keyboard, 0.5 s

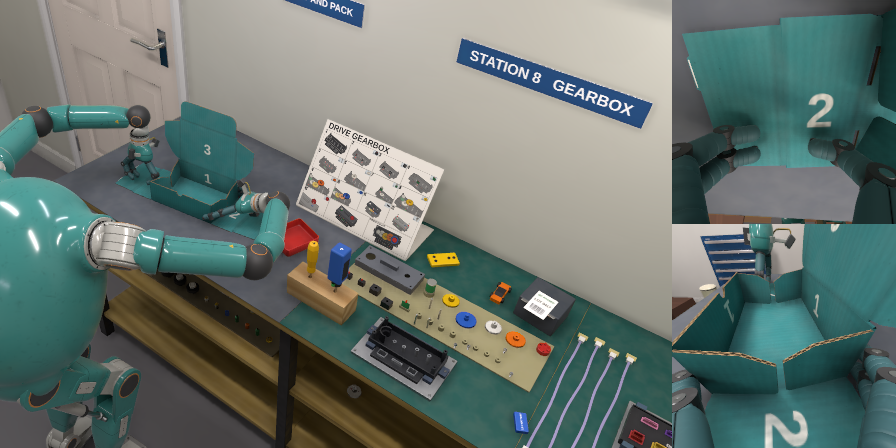R -256 1243 1543, -77 42 47, 52 -1 86, 126, tips 0 -90 136, 12 80 142, -12 79 143. L -541 1259 1646, -5 99 -11, 86 -2 -52, 45, tips 0 32 130, 12 -31 131, -12 -31 131. Base. Camera 1273, 6 64 76, 100 -9 0

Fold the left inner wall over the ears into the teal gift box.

L> a42 r20 w37 e11 l7
